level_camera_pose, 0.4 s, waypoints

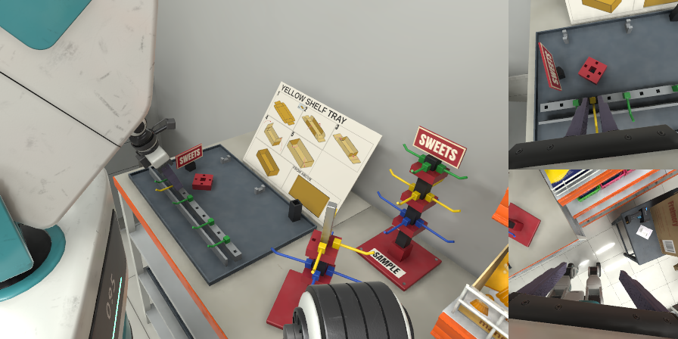R 72 487 143, 0 100 0, -1 0 -100, 128. L -212 721 932, 33 92 23, 58 0 -81, 22. Base. Camera 763, 2 58 82, 100 -4 0
R518622286500600500499500400128 L447680483533592523558500419022 B500500500

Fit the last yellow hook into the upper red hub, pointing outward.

L447678483533592523558500419000
